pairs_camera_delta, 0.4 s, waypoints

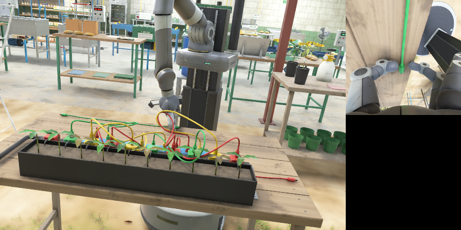R 2 62 1496, 15 90 40, 4 -41 91, 23, tips 0 -24 157, 30 124 158, 0 23 160, -30 123 158. Base. Camera 572, 9 -94 -34

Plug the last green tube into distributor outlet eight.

position x=+0 y=+1 z=+2 rotation rx=+0.4 ry=+0.2 rz=+0.0 grip=-13 thumb thumb_x=+0 thumb_y=+4 thumb_z=+1 index index_x=+0 index_y=+0 index_z=+0 middle middle_x=+0 middle_y=-9 middle_z=+0 ring ring_x=+0 ring_y=+1 ring_z=-2 | base forward=+0 left=+0 turn_left=+0.0
